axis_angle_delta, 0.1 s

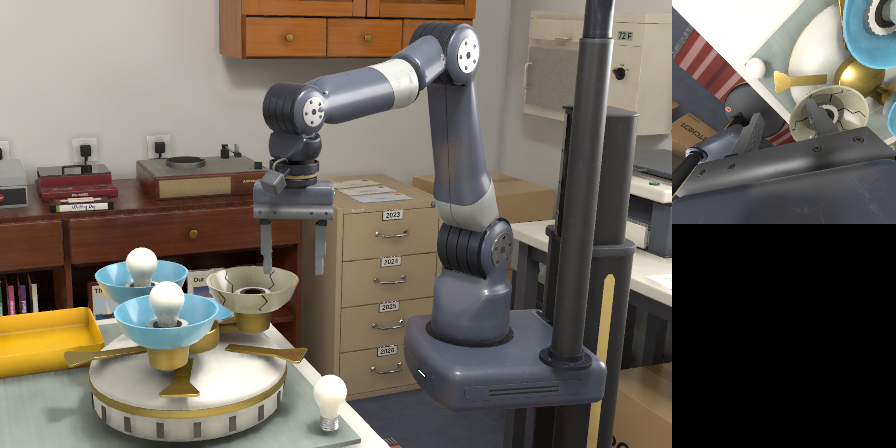R 435 263 241, 0 0 -100, 98 -19 0, 62. Base. Camera 609 1423 606, -19 -95 -25, -98 19 2

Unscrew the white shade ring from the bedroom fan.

position: 2.6 -3.7 0.8; rotation: -0.01 0.00 -1.00 24.3
